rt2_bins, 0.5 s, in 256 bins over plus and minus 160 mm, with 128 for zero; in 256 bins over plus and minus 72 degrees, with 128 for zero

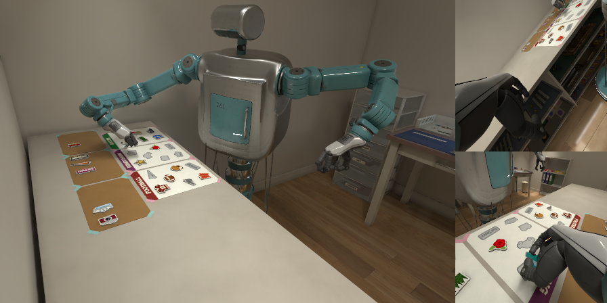R 367 -346 41, -54 -1 -84, 14 98 -10, 4, tips 18 33 107, 19 59 108, 7 44 69. L 273 459 132, 0 0 -100, -77 64 0, 28, tips 16 -17 107, 16 -76 107, 6 -44 75. Base. Camera 1115 546 535, -80 -44 -41, -51 86 7

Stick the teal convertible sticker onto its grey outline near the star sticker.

0 101 164 121 128 128 206 255 128 128 128 128 128 128 128 128 128 128 128 128 128 128 128 180 128 128 128 128 128 128 128 128 128 128 128 128
